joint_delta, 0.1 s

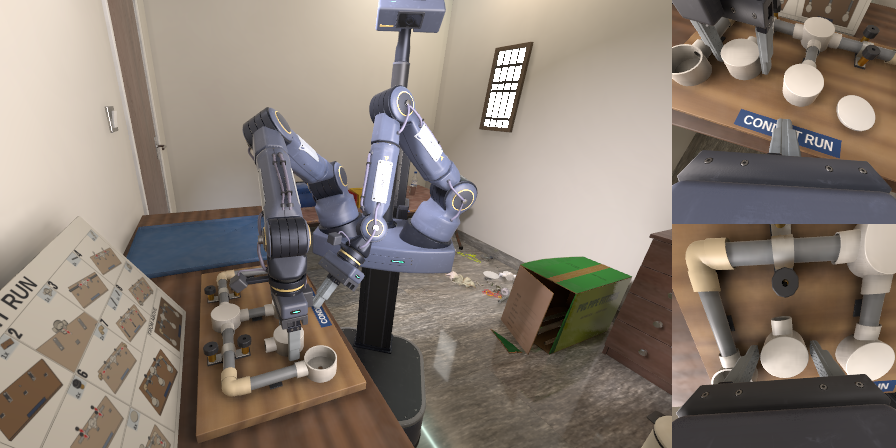R joints 3 57 17 73 -40 61 -94, 578 -143 38, 0 0 -100, -82 -57 0, 73. L joints -64 64 -34 115 -29 -27 37, 442 -123 35, 50 -47 -72, -67 -74 1, 0. Torso joints 533. Base. Camera 1032 40 478, -91 -19 -36, -22 97 4

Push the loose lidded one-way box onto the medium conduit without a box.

R503497502504501495499460 L512515510494490524505500 T498 B500500500
